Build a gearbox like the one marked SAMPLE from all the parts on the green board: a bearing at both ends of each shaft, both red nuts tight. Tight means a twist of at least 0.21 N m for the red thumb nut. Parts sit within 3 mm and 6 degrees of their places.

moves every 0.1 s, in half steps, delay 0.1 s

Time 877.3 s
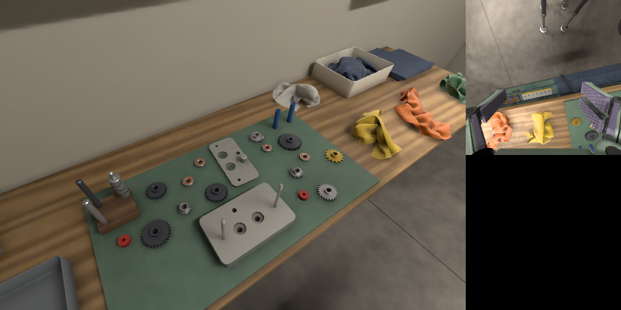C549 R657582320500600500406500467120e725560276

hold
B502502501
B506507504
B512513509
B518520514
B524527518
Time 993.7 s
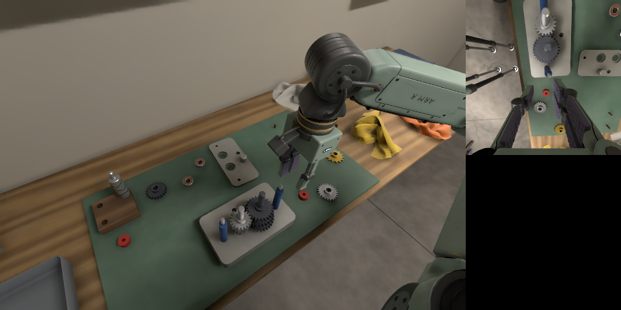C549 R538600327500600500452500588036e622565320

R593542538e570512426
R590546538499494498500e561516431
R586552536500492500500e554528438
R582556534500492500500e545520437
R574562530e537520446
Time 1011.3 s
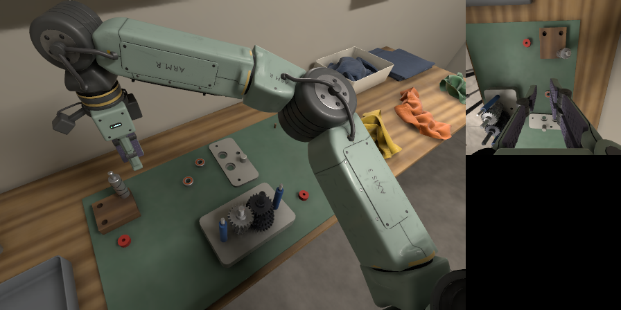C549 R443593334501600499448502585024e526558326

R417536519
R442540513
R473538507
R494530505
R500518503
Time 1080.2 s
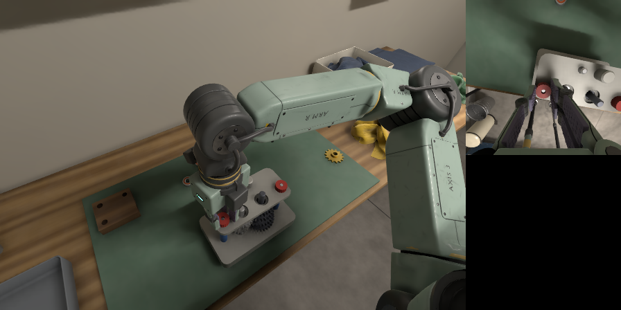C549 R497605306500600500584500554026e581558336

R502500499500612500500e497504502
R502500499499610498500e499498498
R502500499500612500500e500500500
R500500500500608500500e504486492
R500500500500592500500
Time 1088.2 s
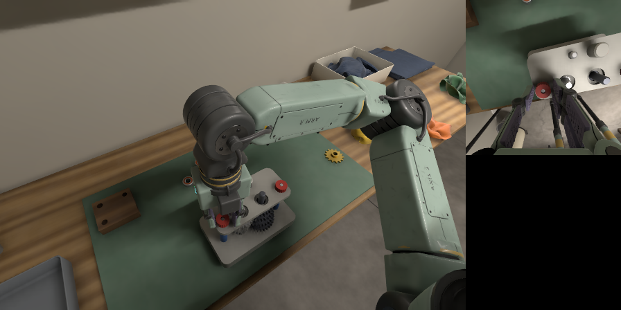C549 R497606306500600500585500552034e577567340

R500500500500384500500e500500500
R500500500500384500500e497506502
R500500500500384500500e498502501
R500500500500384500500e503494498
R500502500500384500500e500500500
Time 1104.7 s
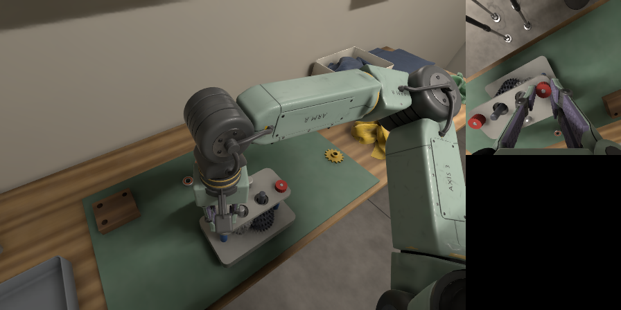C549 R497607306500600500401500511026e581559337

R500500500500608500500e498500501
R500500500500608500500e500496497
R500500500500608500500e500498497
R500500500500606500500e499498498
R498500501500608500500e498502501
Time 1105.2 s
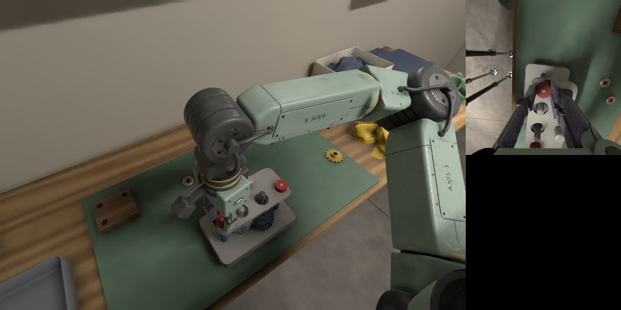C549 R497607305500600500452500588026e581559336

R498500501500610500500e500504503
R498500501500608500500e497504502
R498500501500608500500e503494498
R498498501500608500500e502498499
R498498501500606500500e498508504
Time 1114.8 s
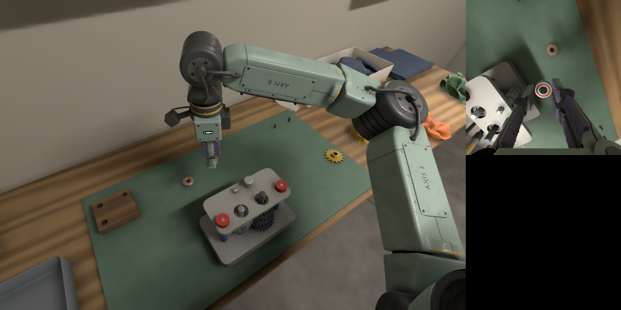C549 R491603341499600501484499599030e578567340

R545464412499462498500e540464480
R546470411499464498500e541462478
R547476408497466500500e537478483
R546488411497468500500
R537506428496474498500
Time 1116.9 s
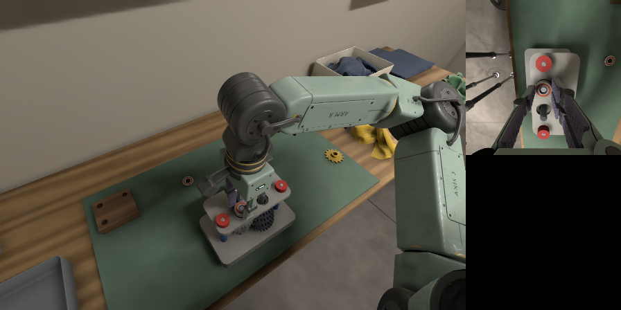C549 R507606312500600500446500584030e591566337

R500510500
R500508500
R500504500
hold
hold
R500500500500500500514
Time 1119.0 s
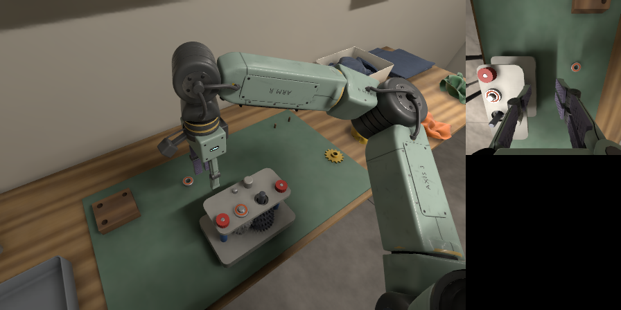C549 R484607335501600499446501584044e570568341

R435560570
R440566564
R451570551
R473560530
R489548513
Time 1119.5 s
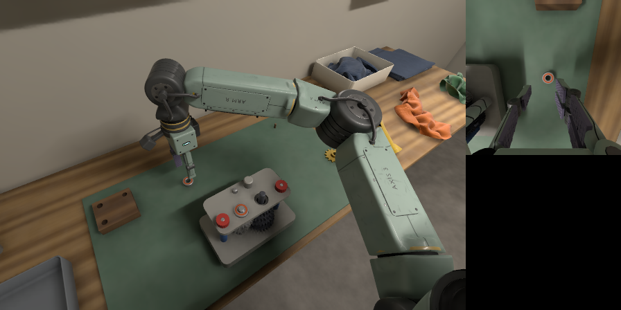C549 R469623351501600499447501584044e557577343

R498528501
R500514500
hold
hold
hold
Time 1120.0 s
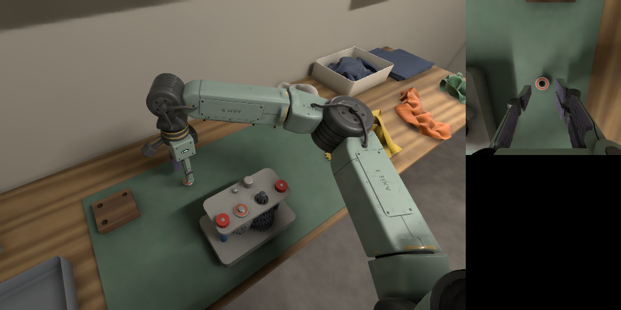C549 R469628351500600500446500584044e558578343

R502508499
R503516498
R503528498
R502534499
R500532500
R500524500500500500492
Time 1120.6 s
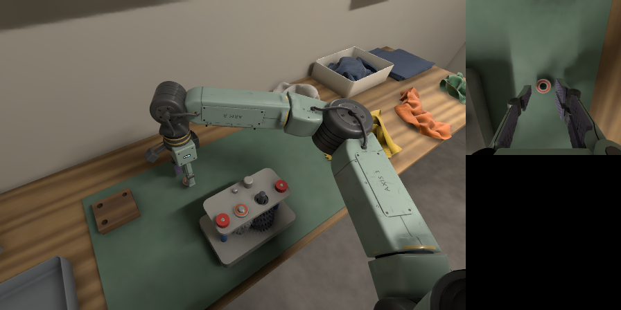C549 R469634351500600500446500584044e559582344

R500512500
R500506500
hold
R500502500500500500484
hold
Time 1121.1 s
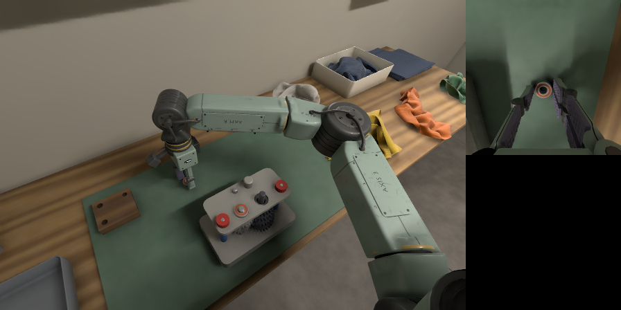C549 R469636351500600500446500584035e559583344

hold
hold
hold
hold
R500492500
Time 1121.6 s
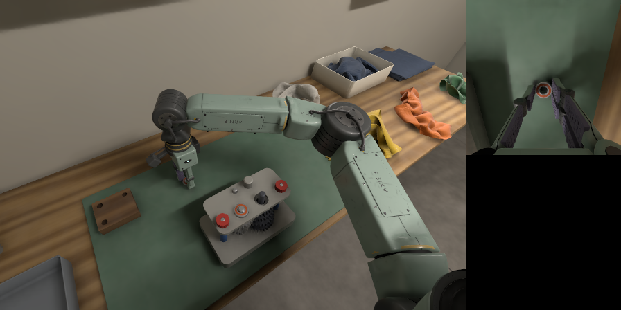C549 R469636351500600500446500584030e559583344

R500478500
R506454495
R518430487
R533414478
R547410470
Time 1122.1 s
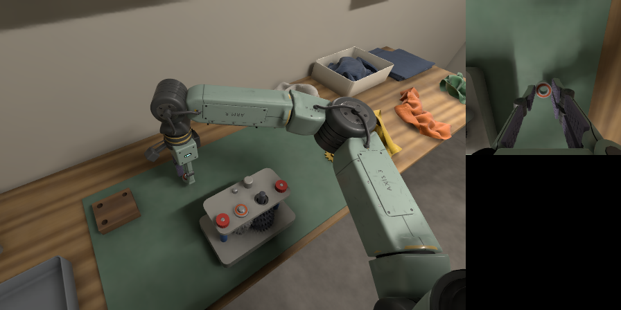C549 R471625349499600500446499584030e562576343

R560414461
R570422453
R576428449e563472488
R582436447
R584444446
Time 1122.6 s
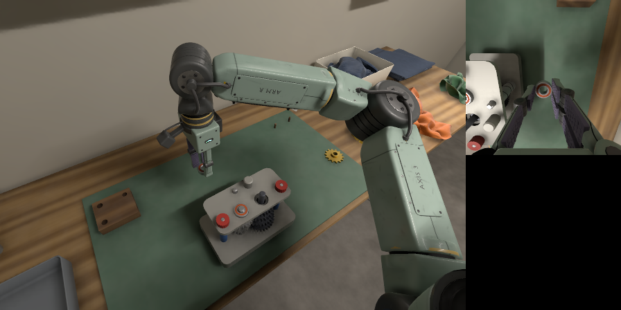C549 R488605338499600501446499584030e578567340

R587450443
R591458441
R593468441
R581486448e577478463
R564506458e567478463
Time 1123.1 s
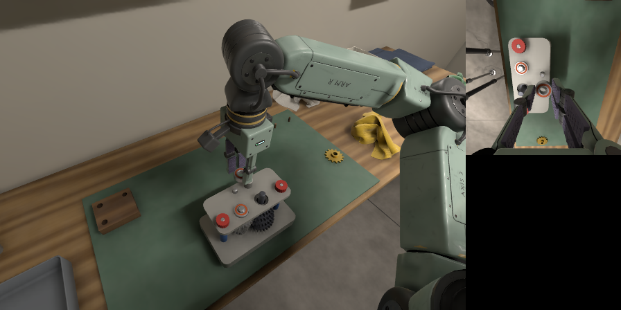C549 R511594324499600501446499584030e599562333

R537520473e542494479
R516526488
R503520498
R500510500
hold
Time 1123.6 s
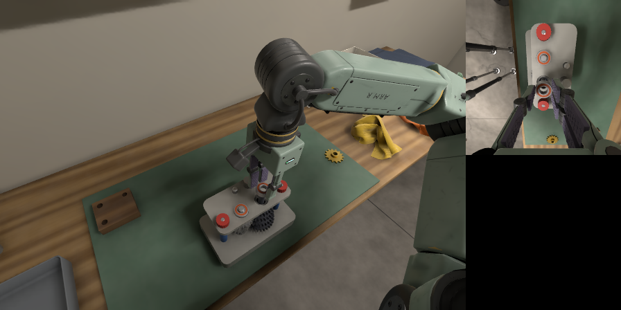C549 R518598319500600500446500584030e604562331

hold
R500502500
R500506500
R500510500
R500510500
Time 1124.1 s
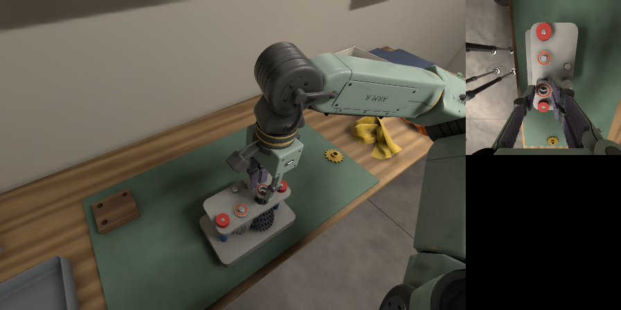C549 R518600319500600500446500584030e604563331

R500510500
R500510500
R500512500
R500512500
R502510499
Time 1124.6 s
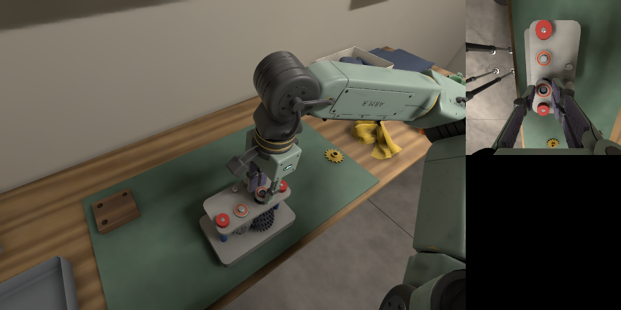C549 R518603319500600500446500584030e605564331

R500510500
R500510500
R500510500
R500510500
R500512500
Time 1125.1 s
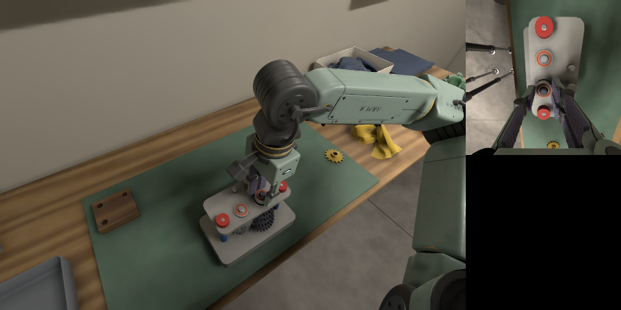C549 R518605319500600500446500584030e605566332

R500512500
R500510500
R500506500
hold
hold
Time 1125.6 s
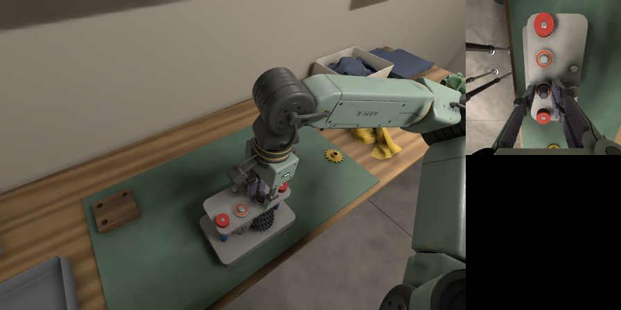C549 R518608319500600500446500584030e605567332

hold
R500500500500500500515
R500500500500500500508
hold
hold
R500494500
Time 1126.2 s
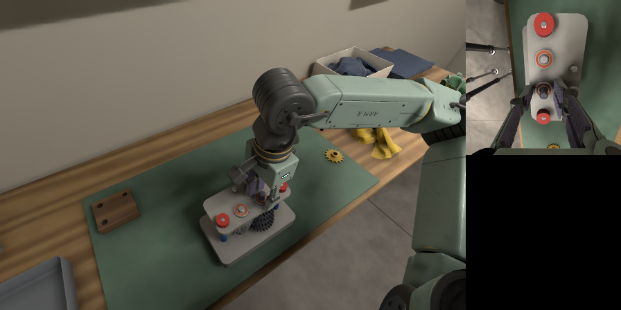C549 R518608319500600500446500584038e605567332

R500484500
R505468504
R512456509
R531456525500500500497
R556468546e551494468
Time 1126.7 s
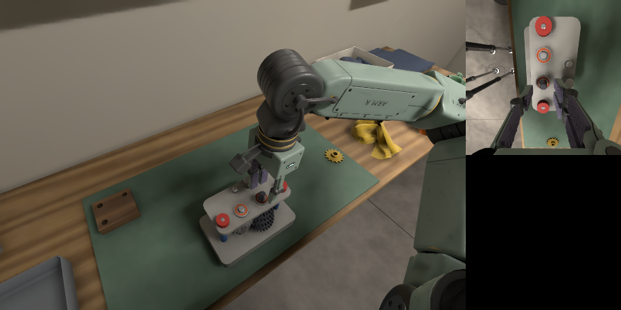C549 R521599321500600500446500584037e607564330

R576486563e572496452
R587500570e577496443
R588512572e573502444
R589518574e565498443
R588524572e555500447
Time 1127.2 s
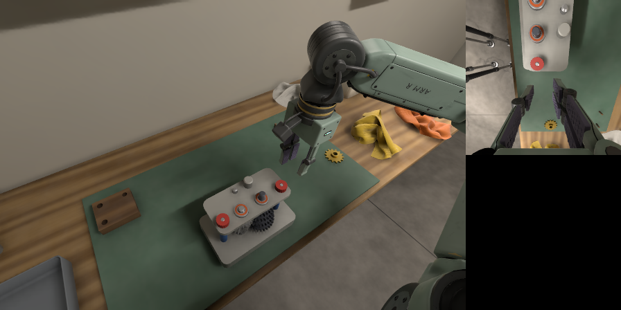C549 R542600339499600500446500584035e626564317

R587526570e545516460
R587530570e539512462
R584532570e533502461
R583532568
R584536570
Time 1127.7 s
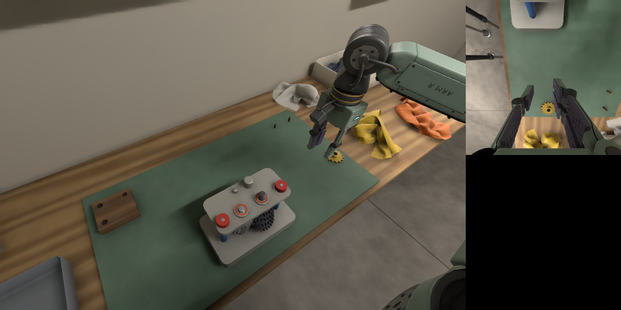C549 R564607357499600499446500584035e636567307

R584542570
R581548570e513514488
R575550561e508498487
R569554556e508508491
R550554540
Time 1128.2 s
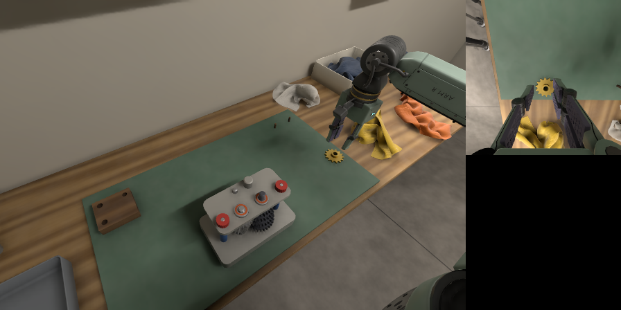C549 R585619374500600499446500584035e640572304

R525548524
R507536510
R498520501
hold
hold
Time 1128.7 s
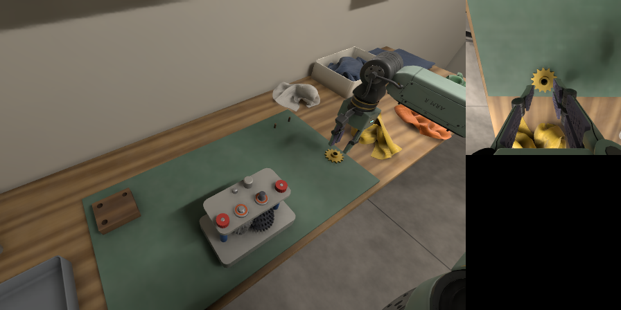C549 R588627377500600500446500584035e641576305

hold
R497508502
R494516502
R494530499
R495536496
R498534497
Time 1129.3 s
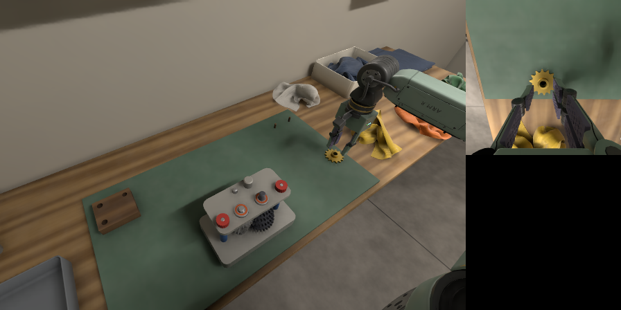C549 R587631377500600500446500584035e641579305

R499522498500500500493
R500512500
R500508500
hold
hold
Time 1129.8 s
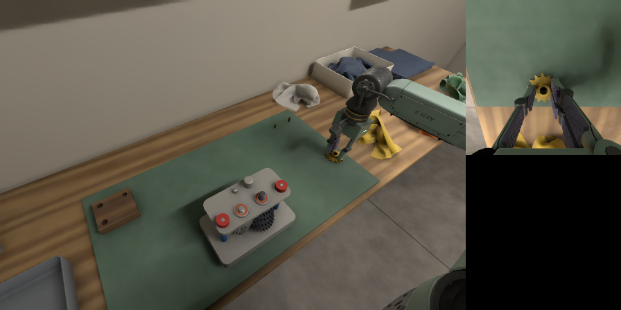C549 R587636377500600500446500584028e641580305

R500500500500500500484
hold
hold
hold
hold
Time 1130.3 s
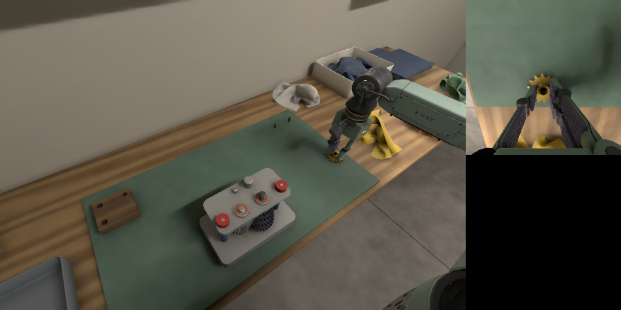C549 R587636377500600500446500584023e641580305

hold
R500498500
R499486498
R494470495
R479450481
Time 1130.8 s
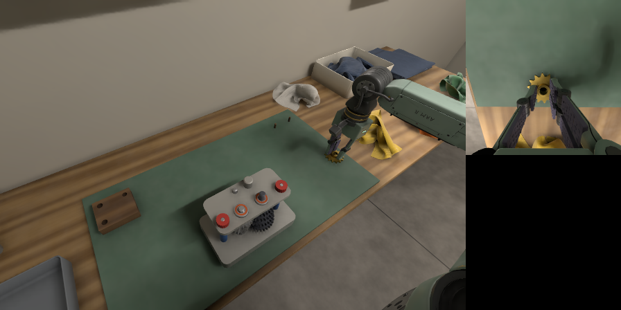C549 R587634377500600500446500584022e641579305

R461436467500502500500
R444432454
R434436447500502500500
R426440440500502500500
R424444437498504501500
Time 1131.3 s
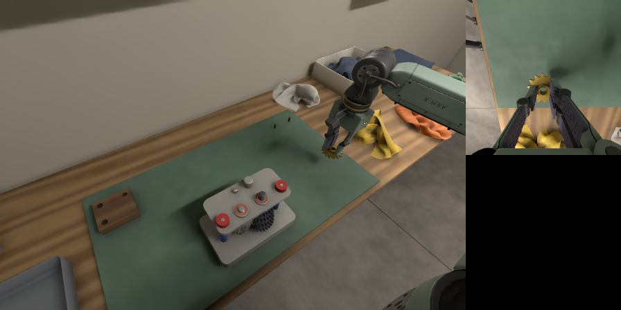C549 R574618366500600501448499585022e639569304

R420448435
R419450433498502501500
R419454433498502501500
R420458435498504501500e466474525
R419460433e462486536
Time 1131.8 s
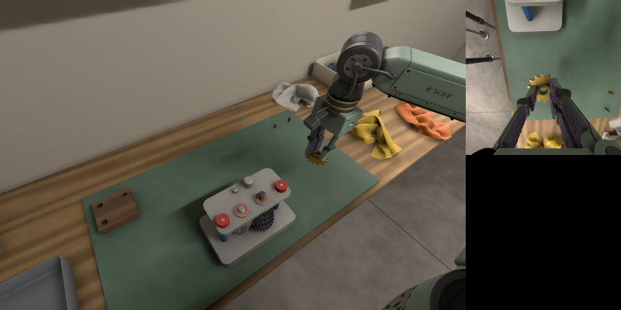C549 R554606349500600501450500587022e632560308

R417462432498504501500e457486539
R416464430498504501500e448492548
R415468431498506501500e440480544
R413474430e436472537
R416480430e428482543
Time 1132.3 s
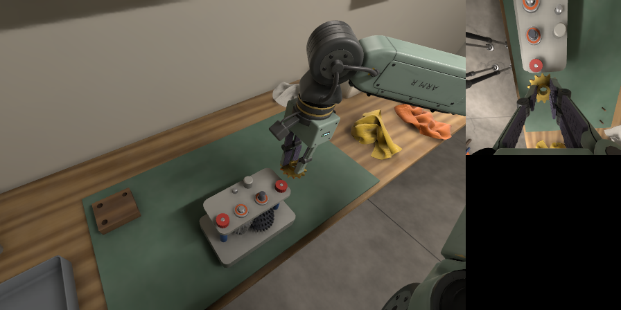C549 R533597331500600500454500589022e618554318

R425490439e432492543
R440504452e441506541
R467520472e463528537
R487530489e485534526
R498528501500500500500
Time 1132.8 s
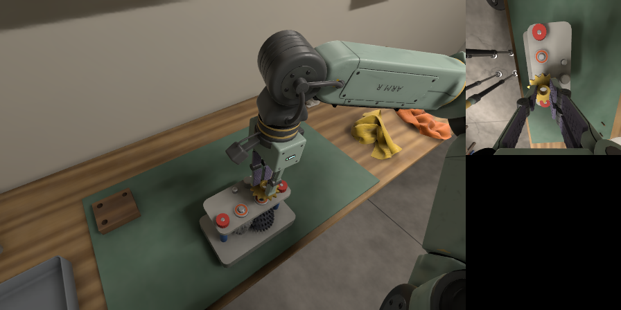C549 R518597319500600500454500589022e606558327

R500520500
R500510500
hold
hold
hold
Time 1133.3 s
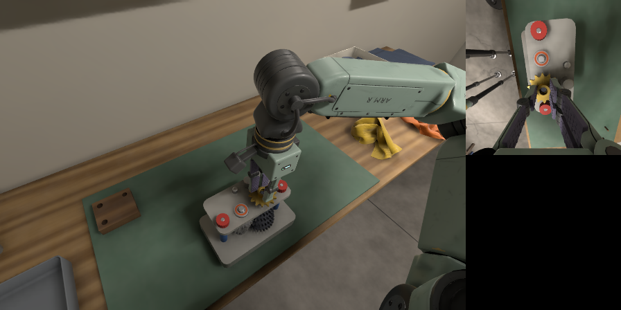C549 R518601319500600500454500589022e606559328

R500506500
R499512498
R499514498
R500512500
hold
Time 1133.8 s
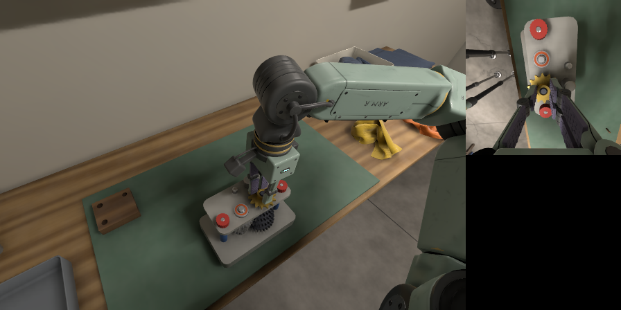C549 R518604319500600500453500589022e606559328

hold
hold
R500500500500500500515
R500500500500500500509
hold
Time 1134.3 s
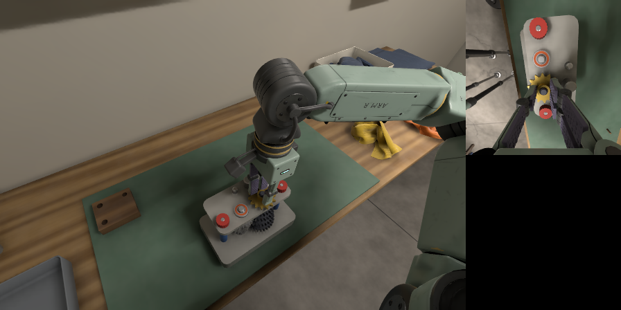C549 R518604319500600500454500589026e606560328

hold
R500496500
R500490500
R500476500
R500458500
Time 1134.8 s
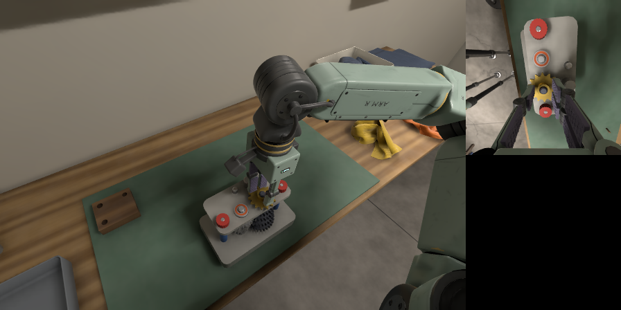C549 R518602319500600500454500589031e606559328

R504438495500500500540
R508422487500500500540
R511416482500500500540
R511422482500500500540
R509438486499500498540
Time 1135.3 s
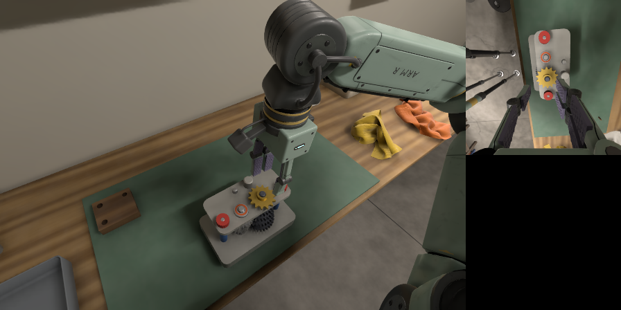C549 R520583316499600500454499589054e605552324

R506456491499500498536
R500476497
hold
hold
hold
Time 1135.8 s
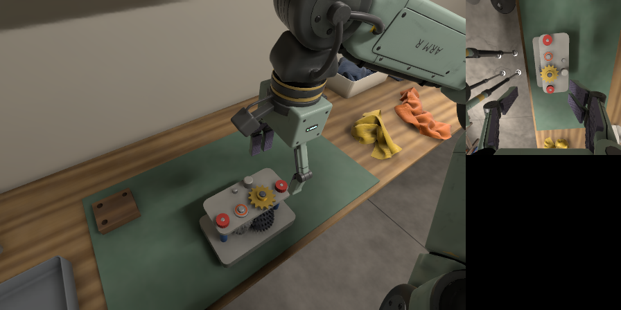C549 R521577315500600500454500589090e604549323

hold
hold
hold
hold
hold
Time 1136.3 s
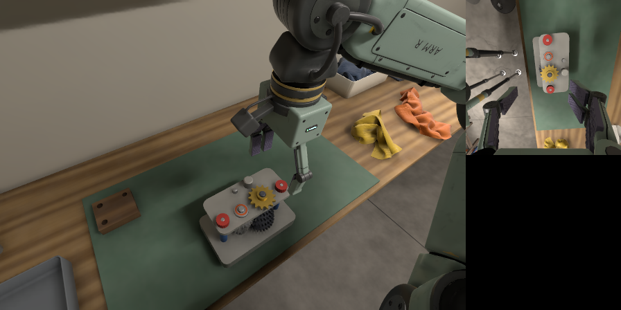C549 R521577315500600500454500589090e604549323

hold
hold
hold
hold
hold
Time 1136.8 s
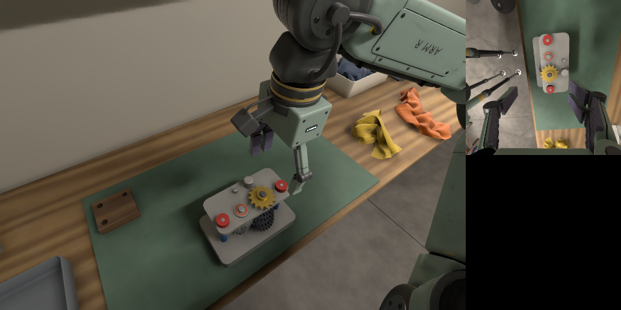C549 R521577315500600500454500589090e604549323

done
